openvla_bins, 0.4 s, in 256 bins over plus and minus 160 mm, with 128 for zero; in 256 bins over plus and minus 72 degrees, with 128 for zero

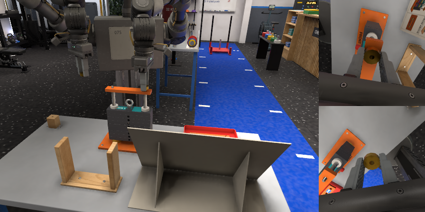R -311 -138 926, -1 90 44, -73 -31 61, 29. L -56 -76 865, -1 90 44, -17 43 -89, 29. Base. Camera 591, 1 -90 -44

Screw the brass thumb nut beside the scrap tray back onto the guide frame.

128 128 128 128 128 128 56 128 128 128 127 210 168 48 128 128 128
